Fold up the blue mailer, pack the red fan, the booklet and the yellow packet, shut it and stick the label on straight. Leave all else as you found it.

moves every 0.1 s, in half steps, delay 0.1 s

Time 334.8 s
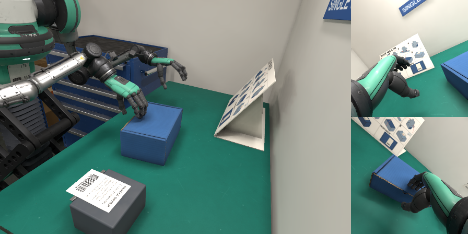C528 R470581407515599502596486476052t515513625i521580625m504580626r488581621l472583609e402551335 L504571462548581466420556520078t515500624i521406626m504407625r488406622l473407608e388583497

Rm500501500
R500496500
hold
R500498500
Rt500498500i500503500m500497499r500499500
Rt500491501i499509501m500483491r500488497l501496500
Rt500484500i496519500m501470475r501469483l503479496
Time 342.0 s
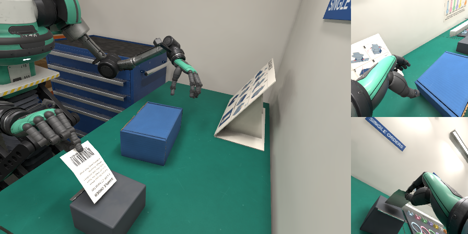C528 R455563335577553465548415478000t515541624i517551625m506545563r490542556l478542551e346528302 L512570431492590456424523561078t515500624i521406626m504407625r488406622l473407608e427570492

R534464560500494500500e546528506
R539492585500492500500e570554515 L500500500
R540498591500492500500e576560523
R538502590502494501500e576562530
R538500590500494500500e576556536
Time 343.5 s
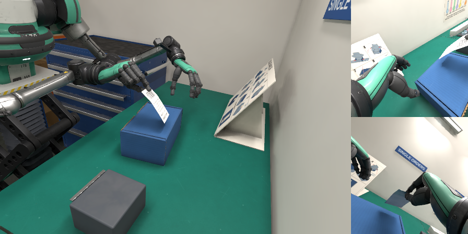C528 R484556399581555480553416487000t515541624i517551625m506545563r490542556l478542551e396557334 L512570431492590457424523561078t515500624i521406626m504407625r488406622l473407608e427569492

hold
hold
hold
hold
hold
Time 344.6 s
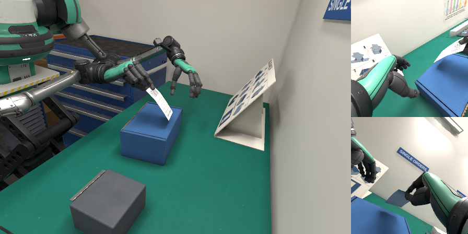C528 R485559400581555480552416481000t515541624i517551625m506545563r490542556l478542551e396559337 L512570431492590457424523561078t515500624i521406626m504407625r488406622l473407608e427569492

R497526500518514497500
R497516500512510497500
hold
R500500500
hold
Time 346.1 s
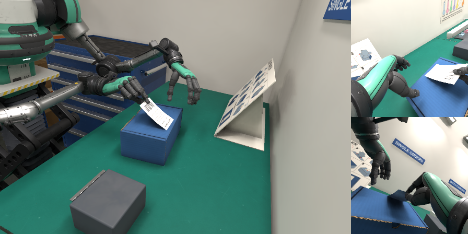C528 R480571401580555475548417472000t515541624i517551625m506545563r490542556l478542551e393565343 L509571413492590457425523562078t515500624i521406626m504407625r488406622l473407608e428570484

R492524501 L491506441
R492526501 L491506444e507494488
R492526501 L491508444e509492492
R495520503 L493510448e509492495
R496512502 L492514450e509492495
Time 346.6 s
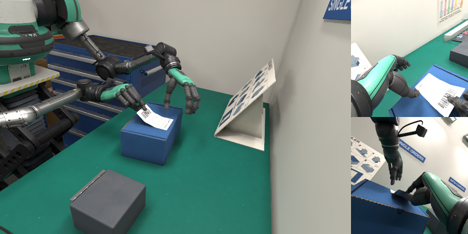C528 R479577402580555474548417472000t515541624i517551625m506545563r490542556l478542551e391567343 L507573398492590457425523562078t515500624i521406626m504407625r488406622l473407608e430568479

L492516453e511490499
L493518458e510490500
R499500502 L494512475e507494501
hold
hold
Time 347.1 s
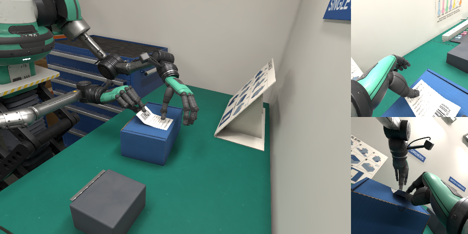C528 R478578402579555475548417472000t515541624i517551625m506545563r490542556l478542551e391567343 L506576390492590457424523561078t515500624i521406626m504407625r488406622l473407608e432566479

Rt502509497r500501500
L500502500
L500518500
L499532502
L499534502
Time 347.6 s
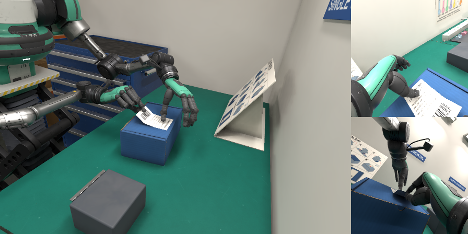C528 R478578402580555475548417472000t515541624i517551625m506545563r490543556l478542551e391567343 L506578390492590457425523561078t516500624i521406626m504407625r488406622l473407608e432567479

L497532500
Lt498500500
L498528496t496501500
hold
Lt495502500
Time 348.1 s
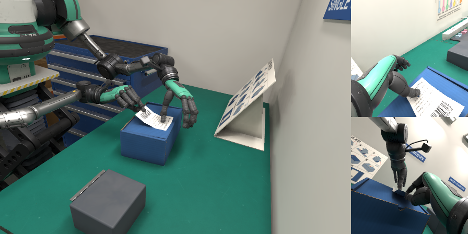C528 R478578402580555475548417472000t515541624i517551625m506545563r490543556l478542551e391567343 L506579391491590458424522562077t518499624i521407626m504407625r488406622l473407608e432567479

Lt494502500
hold
Rt502507498i501492497 Lt493502500
R504498498t500502499i500497499 L497524497
R504496498t500499500i500501500 Lt492502500
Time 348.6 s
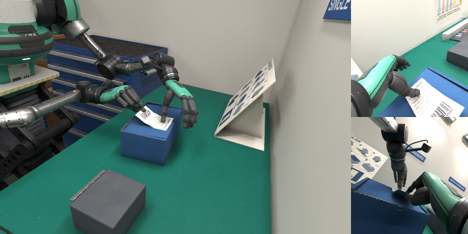C528 R478578402580555475548417472000t516540624i517551625m506545563r490543556l478542551e391567343 L506579391491590458424522562076t517499625i521407626m504407625r488406622l473407608e432567479

R505496497t500499500 L497522497t492503499
R505496497t500498500i500502500
R505496497t500497500i500503500
R505496497t499494500i499508500m500500502r500499501l500499501 L500522497t493504499
R505496497t499488500i498511500r500498504l500498504 Lt492504499
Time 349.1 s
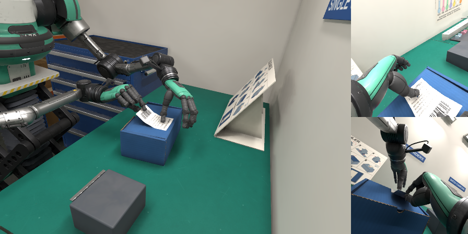C528 R479577402580555475548417472000t516536624i517555625m506545563r490543556l478541551e391567343 L506579390491590457424522562077t516499625i521407626m504407625r488406622l473407608e432567479

R504496498t499488500m500499507r500499503l500499503 L498520499
R500498500t499489500m500499504r500499507l501499505
R497498500m500497505r500499505l501499504
R493500502m500499504r500499505l501499504
R489500504t499499500r500500502
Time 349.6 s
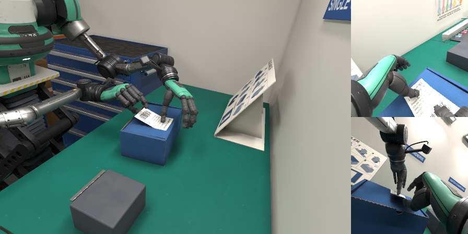C528 R479576401580555474548417472015t515523624i515564625m506542570r490540564l479539558e391567343 L506579390491590457424522561078t515500625i521407626m504407625r488406622l473407608e432567479

R489498504t499501500r500500502
Rt499502500m500501502l500500501
R492498504t499503500 L499520502
R492500504 Lt493503498
Rt498503499m500501501
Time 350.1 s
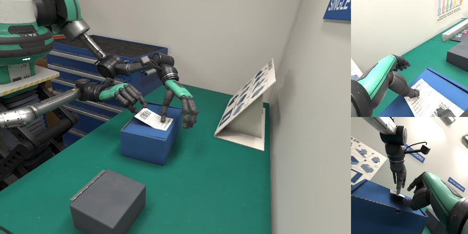C528 R477576402580555474548417472013t516525625i515564625m506543573r490540566l478539560e391567343 L506579390491590457424522561078t515500624i521407626m504407625r488406622l473406608e432567479

Rt499502499
Rt500503500 L500518500
L500518500
Lt493503500
R503500500 L500520500
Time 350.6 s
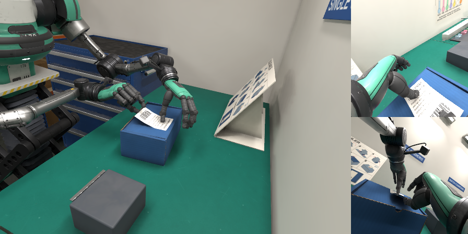C528 R477576402580555475548417472010t515529624i515564625m506544574r490540566l478539560e391567343 L505579390492590457424522561078t515500624i521407626m504407625r488406622l473406608e432567479

R503500500
R506500499
hold
hold
hold
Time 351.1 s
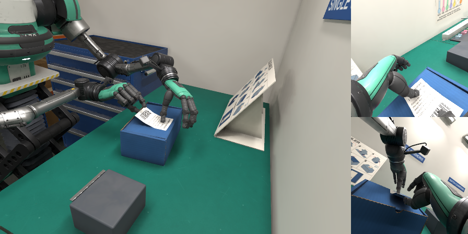C528 R477576402580555475548417472010t515529624i515564625m506544574r490540566l478539560e391567343 L505579390491590457424522561078t515500624i521407626m504407625r488406622l473406608e432567479

R476494504
R458482502e490498487 L499520502
R463456473e487484462 L494516501498498496500t493503499
R483434438e484468436 L489510501498498493500
R494438415e473462422 L480510502498498493500
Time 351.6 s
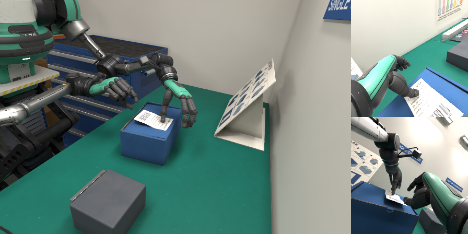C528 R470568397579555475549417472010t515529624i515564625m506544574r490540566l478539560e388564336 L505578390493590457424523561075t513497624i521407626m504407625r488406622l473406608e431568480

R495454407e461460420 L473510504
R492470404498500499500e450456422 L465510508t498508499
R491478403e445452425 L460512509498500499500t500510499
R494482403e441448430 L460512509t502511499
R494482403e438444437 L460512509t503511499
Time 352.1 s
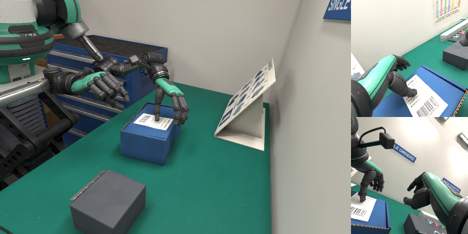C528 R468560372580555475548417472010t515529624i515564625m506544574r490540566l478539560e375552316 L497578392496590456424525560074t510496624i521407626m504407625r488406622l473406608e426572484

R492480404e435440443 L463512508t503511499
R494480405e435436450 L463512508t503509499
R493482407 L463510508
R493482413 L464510507t501507499
R494490444 L476510504
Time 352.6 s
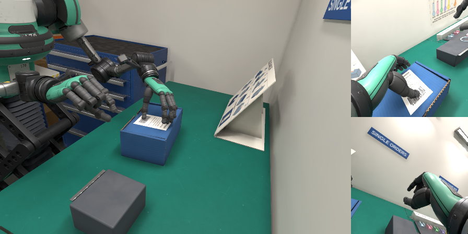C528 R466555348580555475548417472010t515529624i515564625m506544574r490540566l478539560e358536304 L488579394496590456424525560080t515503624i521407626m504407625r488406622l473406608e420575488

R498496478 L489506501t500504499
L503488500t500503499
L518472497
L551472487t499498500
L582488481t499495501
